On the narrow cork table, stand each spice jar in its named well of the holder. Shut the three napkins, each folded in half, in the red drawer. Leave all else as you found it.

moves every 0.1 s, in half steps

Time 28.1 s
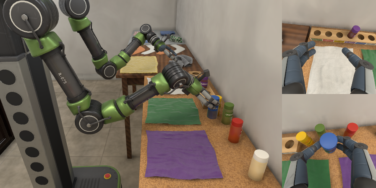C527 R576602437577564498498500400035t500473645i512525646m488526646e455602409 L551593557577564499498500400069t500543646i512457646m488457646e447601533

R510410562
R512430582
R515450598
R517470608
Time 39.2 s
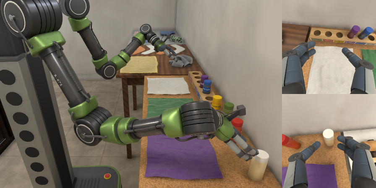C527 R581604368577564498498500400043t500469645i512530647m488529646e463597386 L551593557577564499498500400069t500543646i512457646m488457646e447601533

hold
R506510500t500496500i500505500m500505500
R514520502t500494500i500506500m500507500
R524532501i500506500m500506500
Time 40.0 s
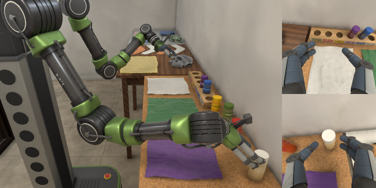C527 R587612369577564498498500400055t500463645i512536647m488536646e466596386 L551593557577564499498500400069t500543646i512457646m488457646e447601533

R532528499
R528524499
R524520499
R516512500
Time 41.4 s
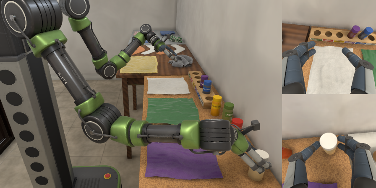C527 R593617369577564498498500400043t500470645i512529647m488529646e471593385 L551593557577564499498500400069t500543646i512457646m488457646e447601533

Rt500504500i500495500m500495500
Rt500504500i500495500m500495500
Rt500499500i500495500m500501500
Rt500501500i500499500m500499500
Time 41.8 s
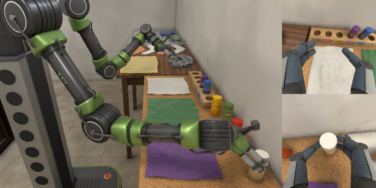C527 R593617369577564498498500400037t500471645i512525647m488527647e471593385 L551593557577564499498500400069t500543646i512457646m488457646e447601533

Rt500506499i500496499m500495499
Rt500511497i500493498m500491498
Ri500493498m500492498
Ri500492498m500492498
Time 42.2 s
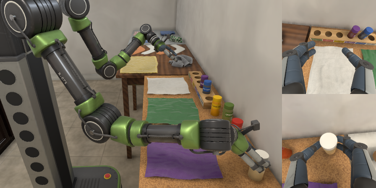C527 R593617369577564498498500400035t500473645i512525647m488526647e471593385 L551593557577564499498500400069t500543646i512457646m488457646e447601533

Rt500509498
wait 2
R498480500
R498460500
R498430500
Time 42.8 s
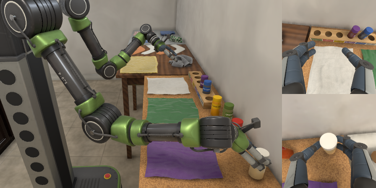C527 R593614369577564498498500400035t500473645i512524647m488526647e471593385 L551593557577564499498500400069t500543646i512457646m488457646e447601533

R498412504
R496394514m500491498
R497388530t500511497i500491497m500490497
R496396554t500512497i500490497m500489497
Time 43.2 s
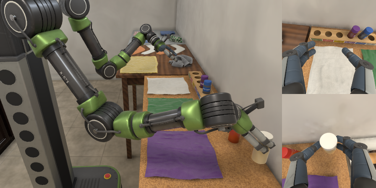C527 R593598371577564498498500400035t500473645i512524647m488526647e473592385 L551593557577564499498500400069t500543646i512457646m488457646e447601533

R494412578t500513497
R493438600i500490497
R491460614
R492478622
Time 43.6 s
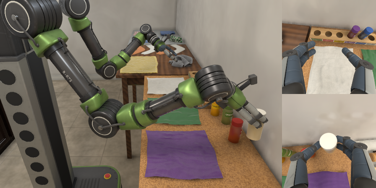C527 R592588387577564498498499400035t500473645i512524646m488526646e475592389 L551593557577564499498500400069t500543646i512457646m488457646e447601533

R492490624
R492496624
R492498624
R492498624
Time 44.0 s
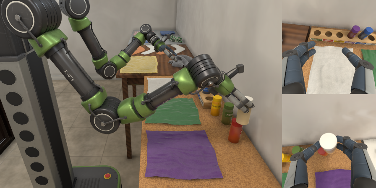C527 R591588406577564498498499400035t500473645i512524646m488526646e473594397 L551593557577564499498500400069t500543646i512457646m488457646e447601533

R492498624
R492498624
R492498624
R492496624
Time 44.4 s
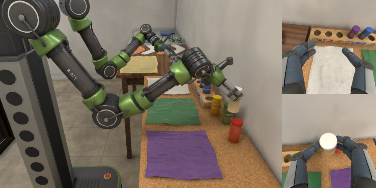C527 R590588426577564498498499400035t500473645i512524646m488526646e472595405 L551593557577564499498500400069t500543646i512457646m488457646e447601533

R492498624
R492496624
R492498624
R492498624
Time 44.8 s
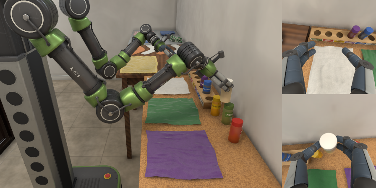C527 R589588446577564498498499400035t500473645i512524646m488526646e472594413 L551593557577564499498500400069t500543646i512457646m488457646e447601533

R492498622
R492500622
R490504622
R491510620
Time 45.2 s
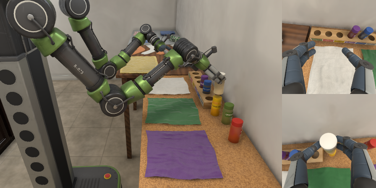C527 R588589468577564498498499400035t500473645i512524646m488526646e473592423 L551593558577564499498500400069t500543646i512457646m488457646e447601533

R491520612
R493532596
R492544580
R494552556
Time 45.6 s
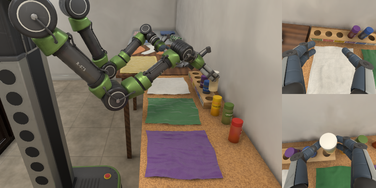C527 R588594482577564498498499400035t500473645i512524646m488526646e473591428 L551593558577564499498500400069t500543646i512457646m488457646e447601533

R495556536
R497552518
R496542508
R498526502
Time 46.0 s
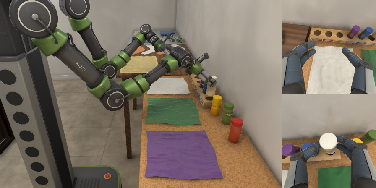C527 R587602485577564498498499400035t500473645i512524646m488526646e472591429 L551593557577564499498500400069t500543646i512457646m488457646e447601533

R498512500
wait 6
R498496496
hold
hold
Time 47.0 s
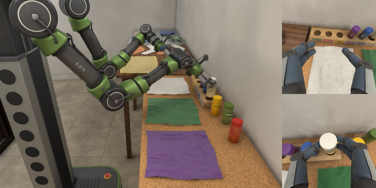C527 R587603485577564498498500400035t500473645i512524646m488526646e471591429 L551593558577564499498500400069t500543646i512457646m488457646e447601533

hold
R498506498
R498512498
R498520498
R498524498
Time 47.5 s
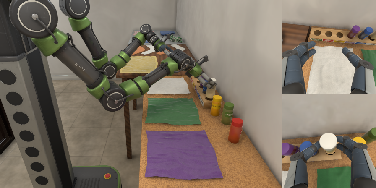C527 R587605485577564498498500400035t500473645i512524646m488526646e471592429 L551593558577564499498500400069t500543646i512457646m488457646e447601533

R498526498
R496526498
R496526498
R498524498
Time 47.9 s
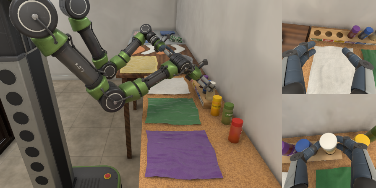C527 R587609485577564498498499400035t500473645i512524646m488526646e470592428 L551593558577564499498500400069t500543646i512457646m488457646e447601533

R498524498
R498520498
R498516498
R498512498
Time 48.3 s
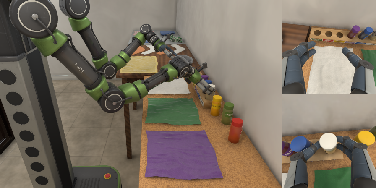C527 R587613485577564498498500400035t500473645i512524646m488526646e469593428 L551593558577564499498500400069t500543646i512457646m488457646e447601533

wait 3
Rt500510497i500492498m500492498
Rt500503499i500497499m500497499
Rt500499500i500501500m500501500
R498500498t500498500i500502500m500502500
Rt500497500i500503500m500503500
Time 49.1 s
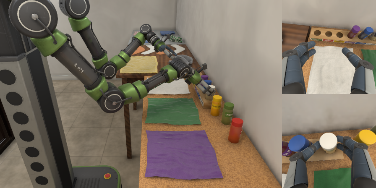C527 R587614485577564498498500400038t500471645i512526647m488527647e469593428 L551593557577564499498500400069t500543646i512457646m488457646e447601533

R498500498
Ri500502500m500502500
hold
hold
Ri500502500
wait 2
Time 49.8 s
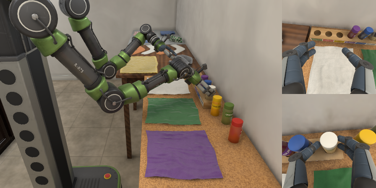C527 R587615485577564498498500400043t500469645i512529647m488530647e469593428 L551593558577564499498500400069t500543646i512457646m488457646e447601533

R490482498 L502498484t500495500i500505500m500505500
R478464499 L505498468
R462442497 L511498450i500505500m500505500
R450428489 L512498436t500495500i500505500m500505500
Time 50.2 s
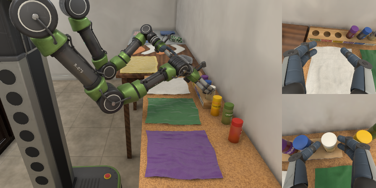C527 R585610485577564498498500400044t500469645i512530647m488530647e468594428 L552593554577564499498500400061t500539646i512461647m488461647e447602532

R441422472 L516496422t500499500i500501500m500501500
R439422450 L519496409t500491498i500506499m500506499
R438436424 L521498403t500498500i500503500m500503500
R439454406 L523498399t500492499i500506500m500506500
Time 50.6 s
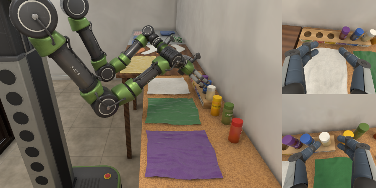C527 R576599479577564498498500400044t500469645i512530647m488530647e463597424 L555593541577564499498500400050t500533645i512466646m488466646e446603527

R441474394 L523498397t500502501i500500501m500500501
R443486388 L523498397
R445492386 L523498397
R447494384 L523500397
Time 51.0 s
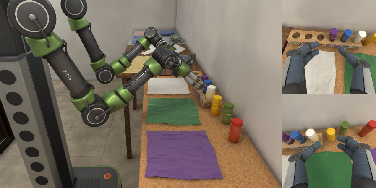C527 R567595462577564499498500400044t500469645i512530647m488530647e454602416 L559593525577564499498500400051t500535646i512466647m488466647e446603522

R451496383 L523500397
R455498381 L523500397
R457498381 L523500399
R459498381 L523498399
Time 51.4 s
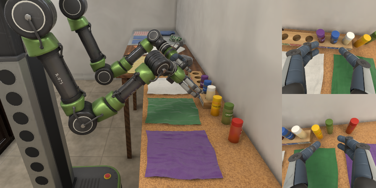C527 R560595444577564499498500400044t500469645i512530647m488530647e445605409 L563593509577564499498500400052t500535646i512466647m488466647e448603518

R463498381 L523500399
R464498379 L523500399
R468496377 L523502399
R470498377 L521504399
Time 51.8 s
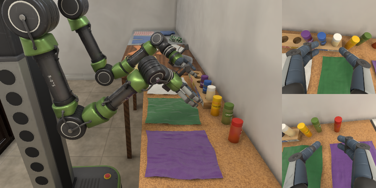C527 R554595425577564499498500400044t500469645i512530647m488530647e439606405 L567594493577564499498500400052t500535646i512466647m488466647e451602514

R474498377 L521508401
R478498379 L521512403
R482498378 L521514409
R485498382 L522518417
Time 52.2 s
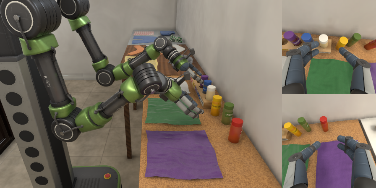C527 R551594405577564499498500400044t500469645i512530647m488530647e437606402 L571595478577564499498500400052t500535646i512466647m488466647e454601509

R489498390 L520524427
R489498400 L518526439
R492498414 L517530451
R494498428 L513530464
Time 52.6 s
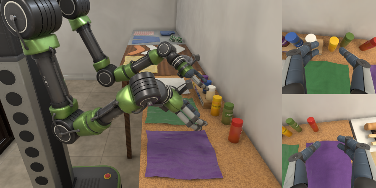C527 R549595388577564499498500400044t500469645i512530647m488530647e439606399 L574600467577564499498500400052t500535646i512466647m488466647e456600505

R496498442 L511528474
R497498454 L507524480
R497498470 L506516488
hold
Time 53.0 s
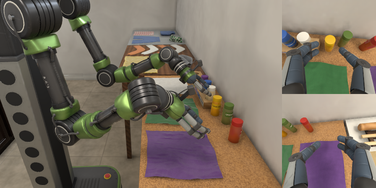C527 R549595380577564499498500400044t500469645i512530647m488530647e441605396 L576604463577564499498500400052t500535646i512466647m488466647e456599504

R498498496
hold
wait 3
R498498506 L498498504
hold
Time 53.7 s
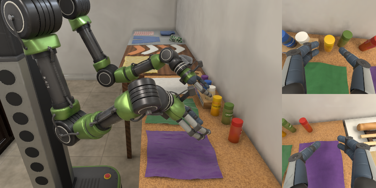C527 R549595379577564498498500400044t500469645i512530647m488530647e441605396 L576604462577564499498500400052t500535646i512466647m488466647e456599504

hold
hold
R498500502
hold
hold
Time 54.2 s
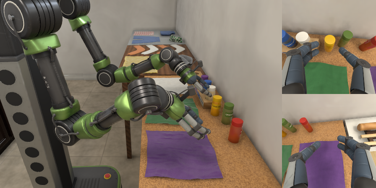C527 R549595380577564498498500400044t500469645i512530647m488530647e441605396 L576604463577564499498500400052t500535646i512466647m488466647e456599504

L506508500
L514520500
L524530499
L528534499
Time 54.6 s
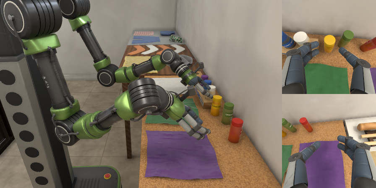C527 R549595380577564498498500400044t500469645i512530647m488530647e441605396 L578607462577564499498500400052t500535646i512466647m488466647e457599504

L532536499
L532536499
L534532499
L532530501
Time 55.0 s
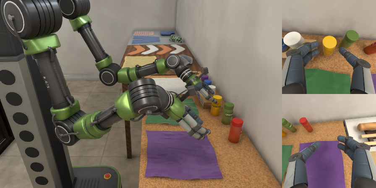C527 R549595380577564498498500400044t500469645i512530647m488530647e441605396 L584613462577564499498500400052t500535646i512466647m488466647e460598503

L530524501
L524520501
hold
L506506502
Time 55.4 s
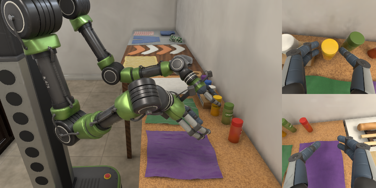C527 R549595380577564498498500400044t500469645i512530647m488530647e441605396 L588616462577564499498500400052t500535646i512466647m488466647e464596503

hold
hold
hold
Lt500495500i500505500m500505500
Li500506500m500506500
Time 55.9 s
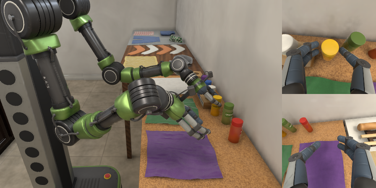C527 R549595380577564498498500400044t500469645i512530647m488530647e441605396 L589617462577564499498500400051t500534646i512467647m488467647e464596503

Lt500494500
Lt500494500i500506500m500506500
Lt500494500i500506500m500506500
Lt500497500i500506500m500506500
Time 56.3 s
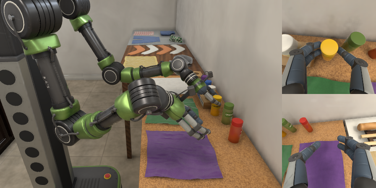C527 R549595380577564498498500400044t500469645i512530647m488530647e441605396 L589617462577564499498500400038t500528646i512474647m488473647e464596503

Lt500500499i500506499m500501499
Lt500495499i500503499m500504499
Lt500489497i500505498m500507498
Lt500484495i500508497m500511497
Lt500484495i500510497
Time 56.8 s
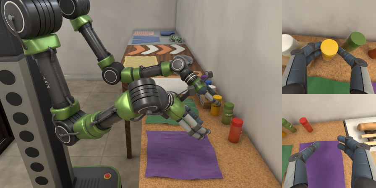C527 R549595380577564498498500400044t500469645i512530647m488530647e441605396 L589617462577564499498500400035t500527645i512476647m488474647e464596503

Lm500512497
Lt500486496
hold
hold
L498480500
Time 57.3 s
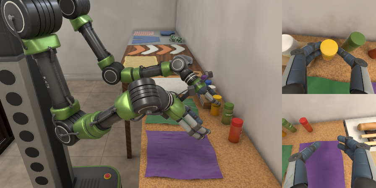C527 R549595380577564498498500400044t500469645i512530647m488530647e441605396 L589617462577564499498500400034t500526645i512476647m488473647e464596503

L498460500
L498434500
L498414502
L496398508
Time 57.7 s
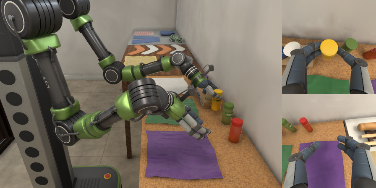C527 R549595380577564498498500400044t500469645i512530647m488530647e441605396 L589607462577564499498500400034t500526645i512476647m488473647e465595502

L497388518
L497388538
L498396558
L498418582
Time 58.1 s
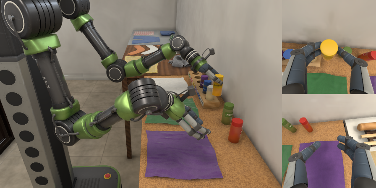C527 R549595380577564498498500400044t500469645i512530647m488530647e441605396 L589590468577564499498500400034t500526645i512476647m488473647e470593503

L499438600
L497464614
L497480620
L498492624
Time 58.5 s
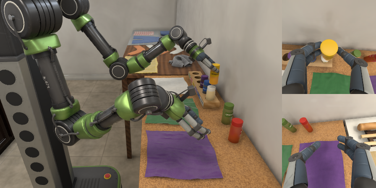C527 R549595380577564498498500400044t500469645i512530647m488530647e441605396 L589584485577564498498500400034t500526645i512476647m488473647e472592509

L498496624
L498498624
L498498624
L498498624
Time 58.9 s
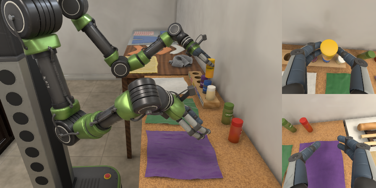C527 R549595380577564498498500400044t500469645i512530647m488530647e441605396 L589584505577564498498500400034t500526645i512476647m488473647e472592517

L498500622
R498498500 L498504622
L497510620
L497520616
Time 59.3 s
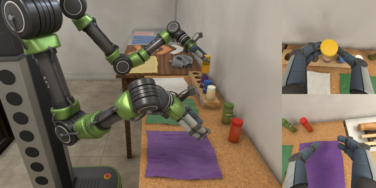C527 R549595380577564498498500400044t500469645i512530647m488530647e441605396 L589585524577564498498500400034t500526645i512476647m488473647e472591525

L497532608
L497548586
L496562562
L497566536
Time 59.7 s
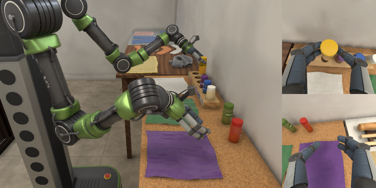C527 R549595380577564498498500400044t500469645i512530647m488530647e441605396 L589593538577564498498500400034t500526645i512476647m488473647e471591531

L497564520
L498554510
L498544504
L498528502
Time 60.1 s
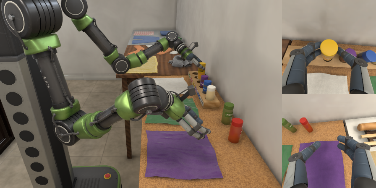C527 R549595380577564498498500400044t500469645i512530647m488530647e441605396 L589602540577564498498500400034t500526645i512476647m488473647e468592531

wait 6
L498496498
hold
hold
L498504496
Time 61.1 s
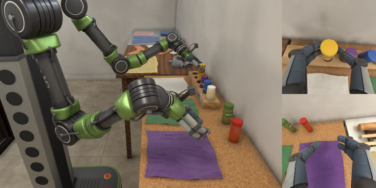C527 R549595380577564498498500400044t500469645i512530647m488530647e441605396 L589603540577564499498500400034t500526645i512476647m488473647e468593531

L498512496
L498520496
L498524498
L498524498
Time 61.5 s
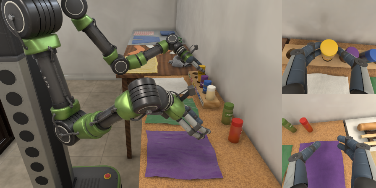C527 R549595380577564498498500400044t500469645i512530647m488530647e441605396 L589606539577564499498500400034t500526645i512476647m488473647e467593530

L498526500
L498526500
L496526500
L496522500
